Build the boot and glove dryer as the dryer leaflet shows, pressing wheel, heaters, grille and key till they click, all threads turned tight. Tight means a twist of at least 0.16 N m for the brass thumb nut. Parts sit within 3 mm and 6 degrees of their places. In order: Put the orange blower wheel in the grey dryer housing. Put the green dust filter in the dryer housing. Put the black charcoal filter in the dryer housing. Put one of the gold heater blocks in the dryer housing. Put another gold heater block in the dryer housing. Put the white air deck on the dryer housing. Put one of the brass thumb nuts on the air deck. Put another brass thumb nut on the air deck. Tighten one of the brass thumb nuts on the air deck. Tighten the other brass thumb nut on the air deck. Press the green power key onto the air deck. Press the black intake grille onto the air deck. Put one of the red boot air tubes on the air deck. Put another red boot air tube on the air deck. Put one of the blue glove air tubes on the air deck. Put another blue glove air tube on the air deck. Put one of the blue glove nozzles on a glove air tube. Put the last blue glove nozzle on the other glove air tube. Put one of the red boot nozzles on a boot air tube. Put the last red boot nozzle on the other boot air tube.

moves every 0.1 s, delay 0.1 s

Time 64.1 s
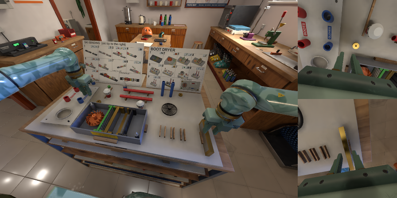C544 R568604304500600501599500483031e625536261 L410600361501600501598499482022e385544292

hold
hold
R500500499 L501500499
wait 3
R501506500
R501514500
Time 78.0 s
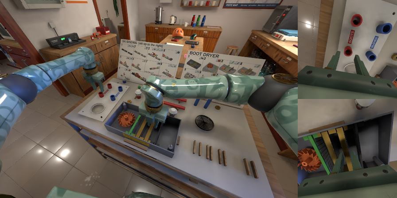C544 R506604314501600501591500459022e576537293 L420604376496600502595505469044e402547305

R540490512500522500500 L500500499
R546496514500526500500
R547498514500526500500
R547498513500525500500e534505485
R547498513500526499500
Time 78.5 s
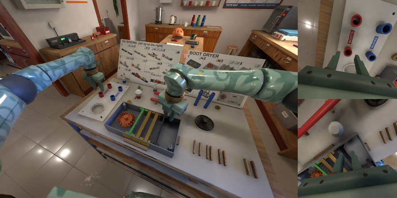C544 R529599321500600501565501424022e595537287 L420604376496600502595505469044e401547304

R547498514499526499500
R547498515500526500500
R547498514500526500500
R547498513500525499500
R547498514500525499500
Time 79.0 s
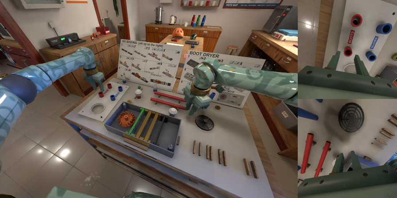C544 R556598329500600500520500402022e609538278 L420604376496600503595505469044e401547304

R547498514500526500500
R547497514500526500500
R547497514500525499500
R546498514501525499500
R545499514501525499500
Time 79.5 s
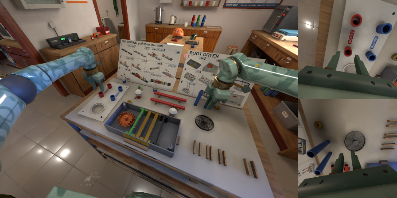C544 R585597338500600500466500406022e616538272 L420604376496600503595505469044e401547304

R541500513500523500500
R534502510500519500500
R522506506501512499500
R510509503501505499500
R503506501500502499500
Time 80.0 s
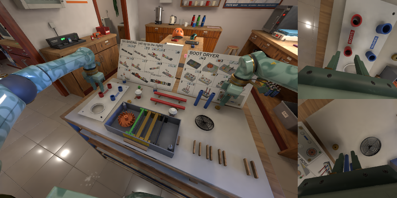C544 R600599343500600501440501420022e616540271 L420604376496600503595505469044e401547304

hold
hold
hold
L500504500501501500500
L500511500
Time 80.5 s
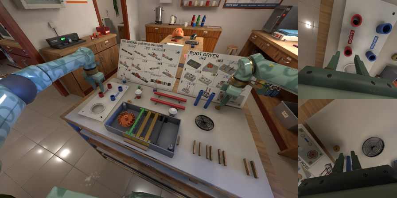C544 R601600343501600500439501420022e616540272 L420604376496600503595505469044e401547304

L499516500500500501500
L500518500
L500516500
L500512499
L500509499
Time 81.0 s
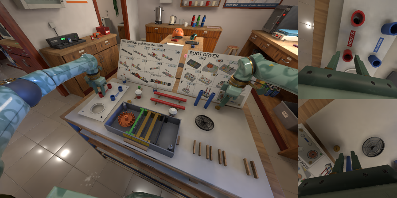C544 R601600343501600500439501420022e616540272 L420613376495600503595505469044e403552304

L500507500
L500504500
hold
L500500499
hold
hold
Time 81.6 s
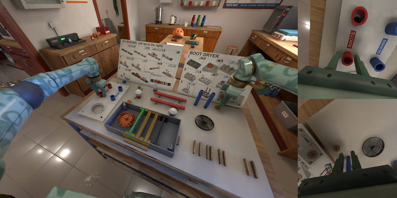C544 R601600343501600501439501420022e616540272 L420616376495600503595506469044e403553305

hold
L500499500500500500460
L500499500500500500460
L500499499500500500467
hold
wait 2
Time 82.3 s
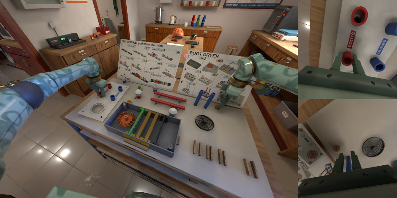C544 R601600343501600500439501420022e616540272 L420616376495600503595505469030e403553304

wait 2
L500495500
L500488500
L501478499
L500469499
L501460498501501499500
L504457497500502499500
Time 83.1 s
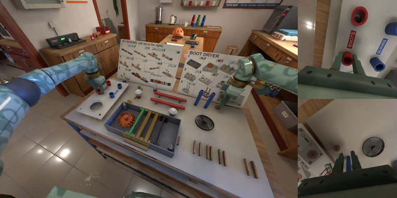C544 R601600343501600500439501420022e616540272 L420606376495600503595506469030e401547304

L511461493500506499500
L521469487500512499500e494484497
L528479482499517499500
L532488480499519499500
L533496479499519499500
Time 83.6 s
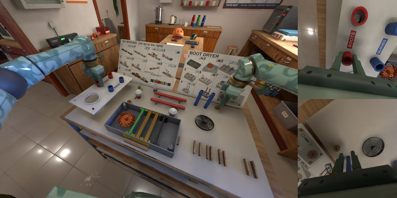C544 R601600343501600500439501420022e616541272 L432589369496600504584506446030e399541303

L533499479499519499500
L533499479499519498500
L533499479499519498500
L533499479499520499500
L533499479498520499500
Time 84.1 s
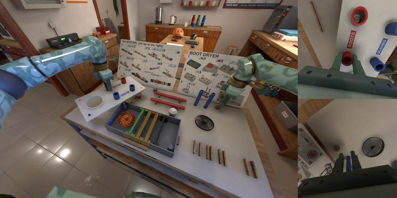C544 R601600343501600500440501420022e616540272 L448589359498600504562505421030e399542303

L534499479498519499500
L533499479499519499500
L532499479499519499500
L532499479499519499500
L533499479499519499500
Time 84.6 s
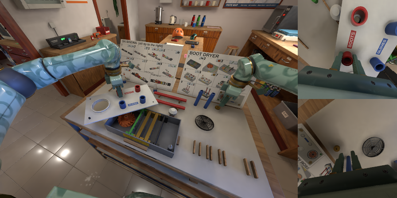C544 R601600343501600500439501420022e616540272 L466590347500600503528503404030e406543307

L532499479498519500500
L532499479498519500500
L532498479499519499500
L532499479499519499500
L532499479499518500500
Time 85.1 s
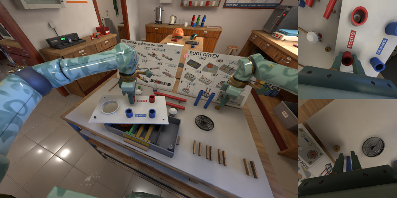C544 R601600343501600500439501420022e616540272 L484590336501600502490502401030e416544311

L530500480499517500500
L527501482499516500500
L520504487499512500500
L510508492499506500500
L504507496499503500500
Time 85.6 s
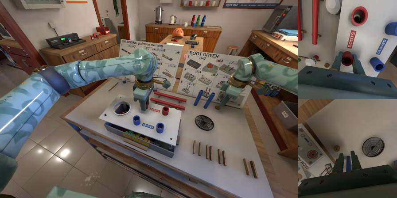C544 R601600343501600500439501420022e616540272 L498592327501600501463501407030e426546314

hold
L500499499
hold
hold
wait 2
L500500499499499500500
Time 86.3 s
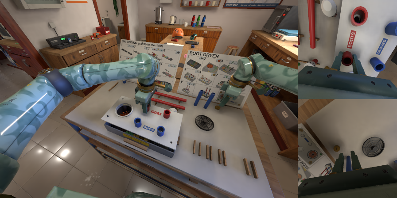C544 R601600343501600500439501420022e616540272 L499594326501600501461501408030e427547314

L500503499
L500504498
L501504498499500500500
L501504498
L500504499
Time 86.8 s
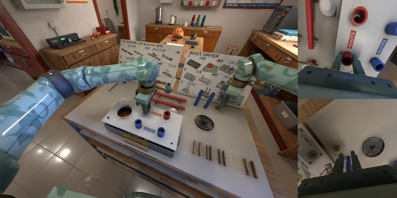C544 R601600343501600500439501420022e616540272 L499597326501600500462500408030e427549314

L500503499
L499503499
L499504499
L500504499
L500504499
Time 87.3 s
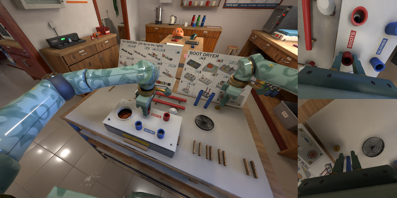C544 R601600343501600500439501420022e616540272 L499600326501600500462500408030e427551313

L500504499e500508499
L500504499e500508499
L500504499
L500503499
L499503499
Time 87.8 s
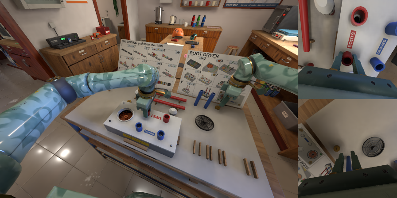C544 R601600343501600500440501420022e616540272 L499603326501600500462500408030e427554313

L499501499
hold
hold
L499501499500500500510
L499500499
hold
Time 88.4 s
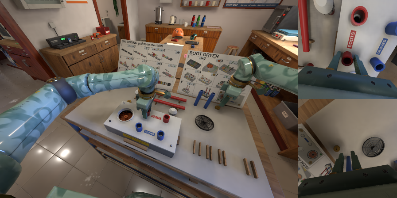C544 R601600343501600500439501420022e616540272 L499603326501600500462500408040e427555313

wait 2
L500498499
L500493499
L500487500
L499479501500498500500
L497473503500495500500
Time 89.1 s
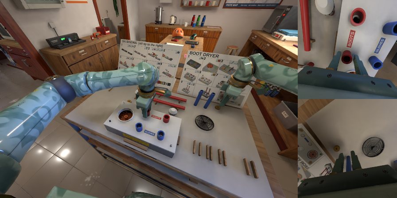C544 R601600343501600500439501420022e616540272 L499597326501600500463500407040e427550314

L491480510500487500500
L485491518500479500500
L483498521500475500500
L483501521500474500500
L483501521500474500500
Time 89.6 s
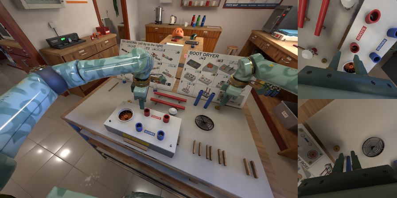C544 R601600343501600500439501420022e616540272 L492593336501600500501500400040e422544313

L483501520500475500500
L482501520500475500500
L483501521500474500500
L483501521500474500500
L483501521501475500500
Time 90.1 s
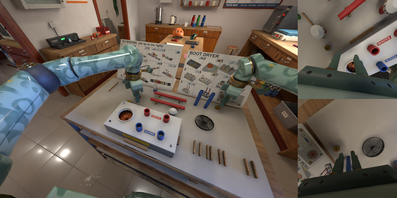C544 R601600343501600501439501420022e616540272 L483593346501600499544499410040e418542312

L483500520501475500500
L483501520500475500500
L483502520500475500500
L484505520500475500500
L485517518500477500500
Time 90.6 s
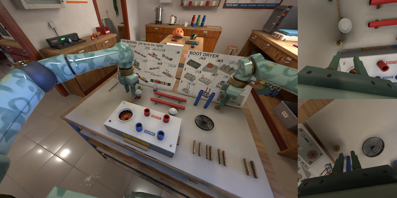C544 R601600343501600501439501420022e616540272 L474594358501600500581499442040e417540312

L487530515501481500500
L493534509501489501500
L498531503
L500523500
L500516499
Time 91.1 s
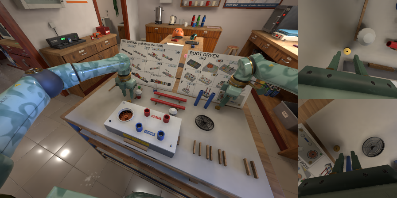C544 R601600343501600501439501420022e616540272 L469610364501600500593499462040e419549312

L500508499
hold
hold
L499503498
L499507497500500499500
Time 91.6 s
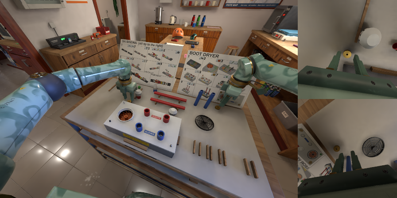C544 R601600343501600501439501420022e616540272 L469614364501600500593499462040e418550312

L499509497
L500508498
L500507499
L500507499
hold
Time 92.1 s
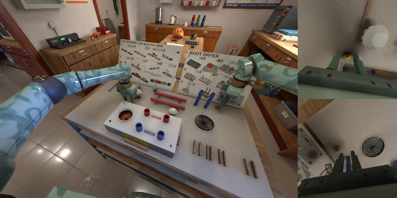C544 R601600343501600501439501420022e616540272 L469619363502600500593499462040e418553311

hold
hold
L500499500500500500460
hold
hold
hold
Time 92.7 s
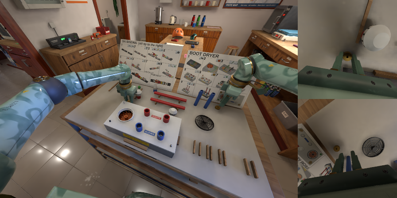C544 R601600343501600501439501420022e616540272 L469619363502600500593499462027e418553311

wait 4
L500496499
L500491499
L499482500
L499474500
L499466497
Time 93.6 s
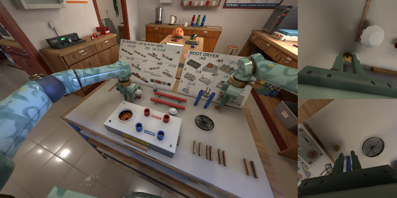C544 R601600343501600500439501420022e616540272 L469612363502600500593499462027e417549311

L499460491
L497462482
L495471471
L494482467
L495490469
